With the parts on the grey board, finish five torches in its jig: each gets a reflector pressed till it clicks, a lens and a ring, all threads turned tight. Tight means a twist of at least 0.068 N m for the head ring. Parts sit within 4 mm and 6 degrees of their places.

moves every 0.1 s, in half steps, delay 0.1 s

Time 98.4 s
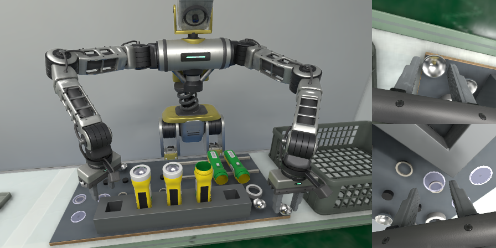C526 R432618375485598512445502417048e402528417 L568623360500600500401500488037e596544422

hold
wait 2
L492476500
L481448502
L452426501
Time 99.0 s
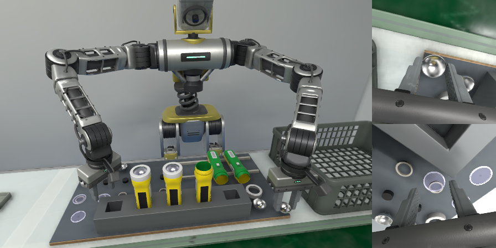C526 R432618375485598512445502417048e402528417 L566619360500600500401500488037e596543422

L425416503
L411412504
L411412504
L411410504
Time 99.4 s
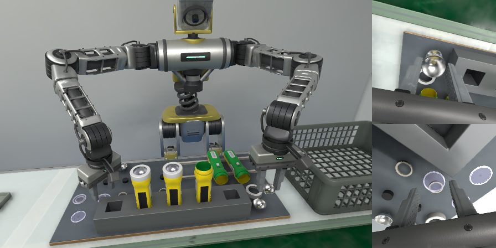C526 R432618375485598512445502417048e402528417 L551601361500600500401500488037e593535420

L411410504
L409416503
L407428503
L401454503
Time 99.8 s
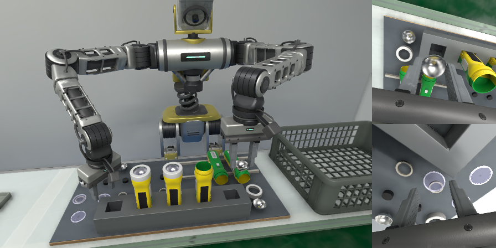C526 R432618375485598512445502417048e402528417 L531582362500600500401500488037e582526415

L401482503
L417504503
L440514502
L469512501
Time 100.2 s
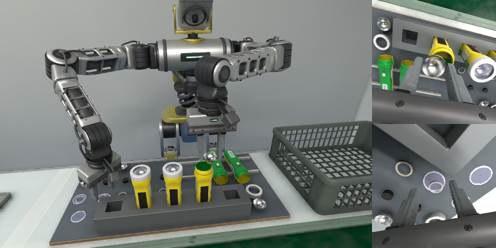C526 R432618375485598512445502417048e402528417 L511579363501600500401501488037e565523413

hold
hold
hold
L500500500
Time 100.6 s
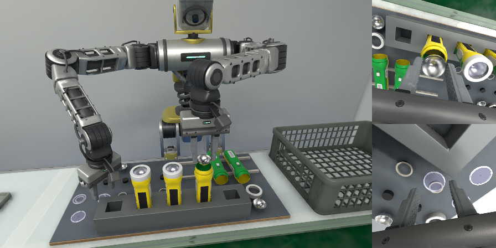C526 R432618375485598512445502417048e402528417 L509580363500600500401500488037e561524413

L500506500
L500518500
L500526500
L500528502
L500520502
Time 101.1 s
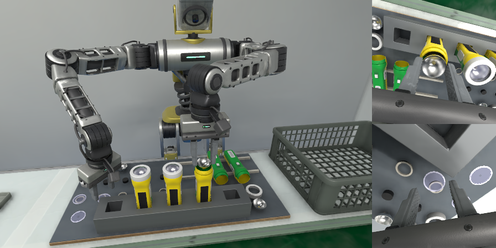C526 R432618375485598512445502417048e402528417 L509583363500600500401500488037e561526413

L502508500
hold
hold
L500502498500500500505
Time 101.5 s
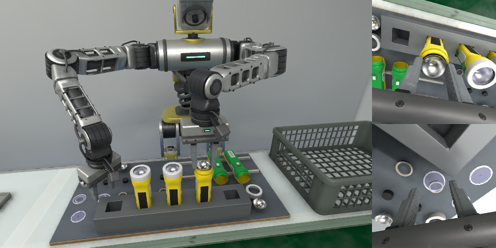C526 R432618375485598512445502417048e402528418 L509585363500600500401500488037e562527412

L500500498
L500496500
L500494500
L502494500
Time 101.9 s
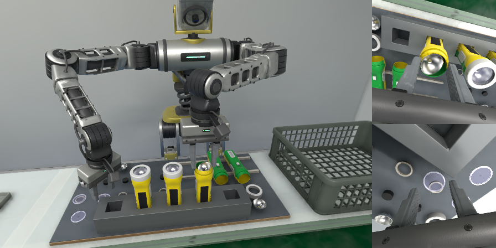C526 R432618375485598512445502417048e402528417 L509585363500600500401500488042e561527412

hold
hold
hold
L500500500500500500465
hold
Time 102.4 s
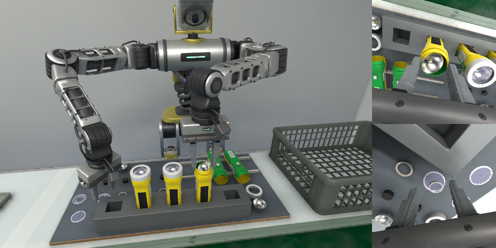C526 R432618375485598512445502417048e402528417 L509584363500600500401500488042e562526413

hold
hold
hold
hold
L496508501500500500497
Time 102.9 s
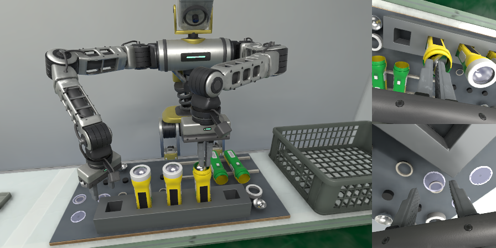C526 R432618375485598512445502417048e402528417 L509584363500600500401500488006e562526413

L496520501
L496532501
L496544501501502502508
L496550501
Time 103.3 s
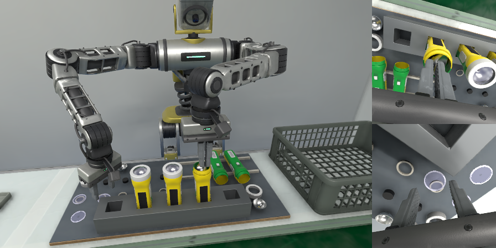C526 R432617375485598512445501417048e402528417 L509584363501600499401501488005e562526413

hold
L494542501
L492528500
L492522500
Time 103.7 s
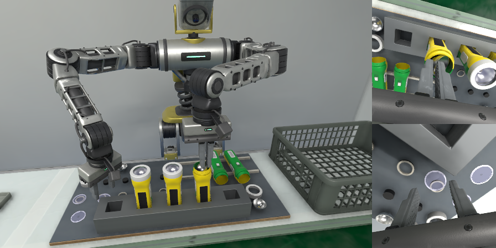C526 R432618375485598512445501417048e402528417 L510585363501600499401501488006e562527413

hold
L490510500501500502490
L490494500
L490484500
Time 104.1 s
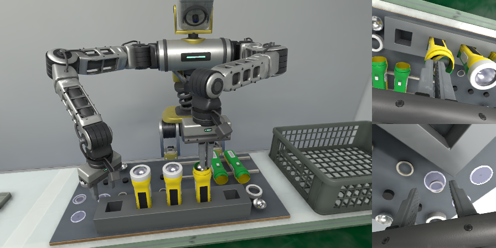C526 R432618375485598512445501417048e402528417 L510585363501600500401501488005e562527412

L492484500
hold
hold
hold
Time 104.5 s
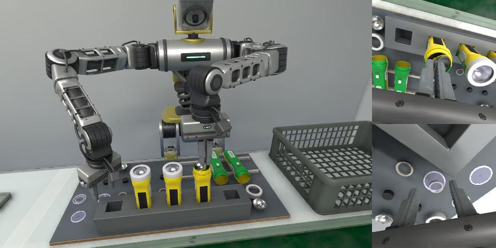C526 R432618375485598512445502417048e402528418 L509583363501600500401501488005e561526413

hold
hold
L500500500500500500500
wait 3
L498500500500500500509
hold
L498502500
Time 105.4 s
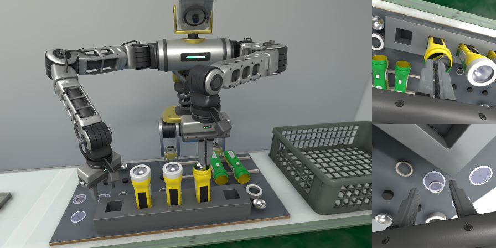C526 R432618375485598512445502417048e402528418 L510583363501600500401501488005e561526413

L496508501500500502500
L495514503
L495522503
L494526501501502502500
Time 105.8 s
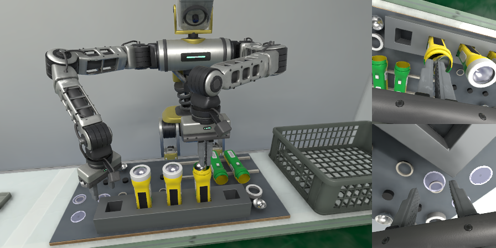C526 R432618375485598512445502417048e402528417 L510584363501600500401501488005e562526413

L492532500
L490540500
L490550500
L489556502
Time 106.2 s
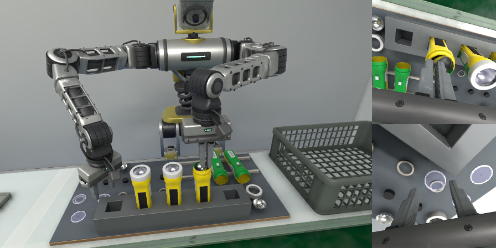C526 R432617375485598512445501417048e402528417 L510585363502600499401501488005e561527413

L489558502
L489550502
L489534502
L489522502
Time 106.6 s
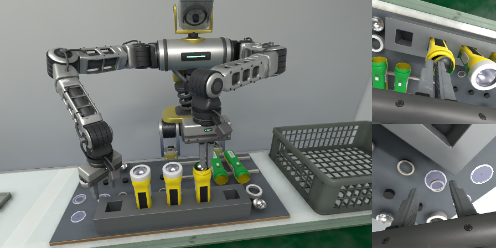C526 R432617375485598512445501417048e402528417 L510585363502600499401502488005e561527412

L489520502
L489514502501502504490
L489496502
L487484501
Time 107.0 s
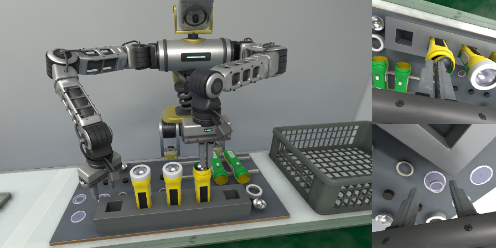C526 R432618375485598512445501417048e402528418 L510585364502600500401502488005e562527412

L489484502
hold
hold
hold
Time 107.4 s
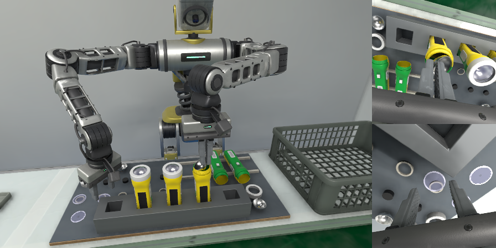C526 R432618375485598512445502417048e402528418 L510583364502600500401502489004e562526413

hold
hold
L498500500500500500500
hold
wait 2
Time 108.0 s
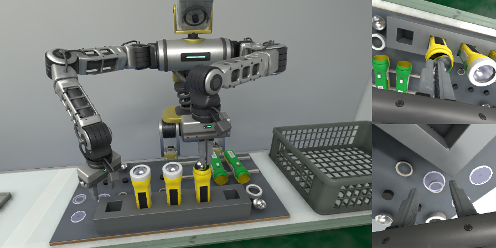C526 R432618375485598512445502417048e402528418 L510583364502600500401502489004e561525413

L500500500500500500500
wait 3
L500500500500500500509
hold
hold
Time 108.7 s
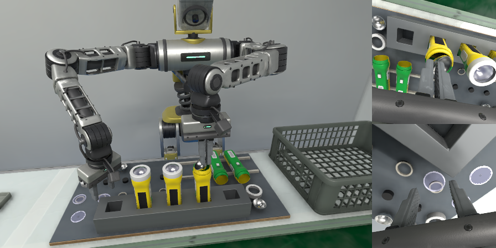C526 R432618375485598512445502417048e402528418 L510582364502600500401502489005e561525413

L496506499500500502500
L492512500499500504500
L492520500
L492532500
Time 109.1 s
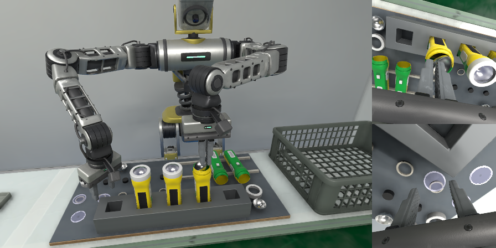C526 R432618375485598512445502417048e402528417 L510583363501600500401501489005e562526413

L489536502
L489544502501500504500
L489556502
L489566502
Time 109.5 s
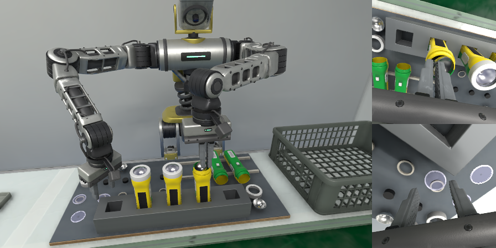C526 R432617375485598512445501417048e402528417 L510585363502600499401502488005e562527413

L489568502
L498506491502500500500
hold
L497508493500500502500
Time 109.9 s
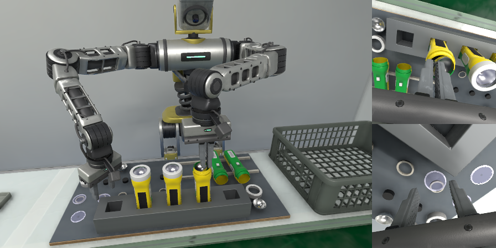C526 R432618375485598512445502417048e402528418 L510584362503600499401503488005e561527413

hold
hold
hold
L498508500
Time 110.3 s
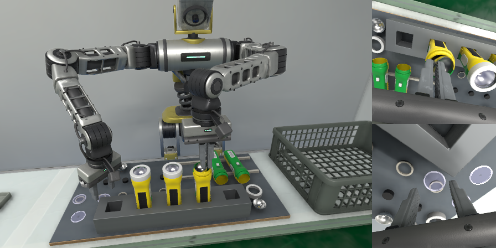C526 R432618375485598512445502417048e402528418 L510585362502600499401502488005e561527412

L500504500
hold
R500502500 L502502500
L504500501
L508498502
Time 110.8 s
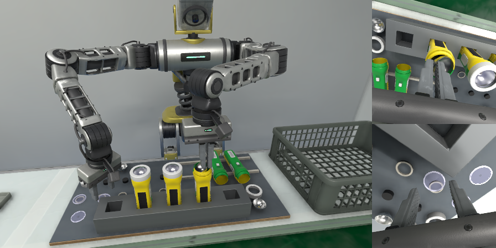C526 R432618375485598512445502417048e402528418 L510585363502600499401502488005e562526413

L507492504
L505484503
L503478503
L501476502
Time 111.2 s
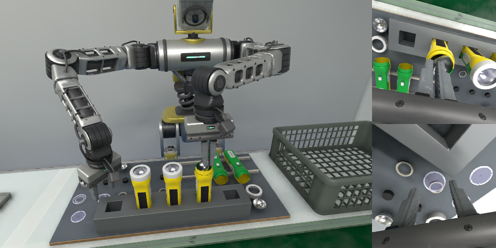C526 R432618375485598512445502417048e402528418 L512583363502600498401502488005e564525413

L502476500
L500476500
L500486500
hold
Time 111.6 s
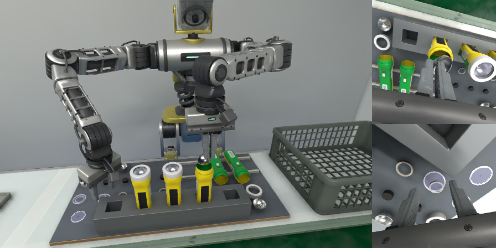C526 R432618375485598512445502417048e402528418 L512578363502600498401502488005e565523413

hold
L491492521499500506500
L480488543497500514500
L473500555497500522500
